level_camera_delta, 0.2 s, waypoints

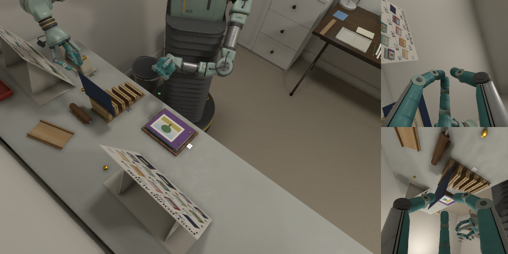R -395 728 774, 46 81 -36, 63 -1 78, 40, tips 0 -28 146, 24 14 146, -24 14 146. L -39 725 777, -16 -53 -83, 55 -75 37, 8, tips 0 21 147, 7 -3 146, -7 -3 146. Base. Camera 968, 10 82 56, 99 -12 0

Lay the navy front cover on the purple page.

R500500500500500499501t500499500i500500500m501500500 L499494507496501502498t500500500i498500498m501500499 B500500500
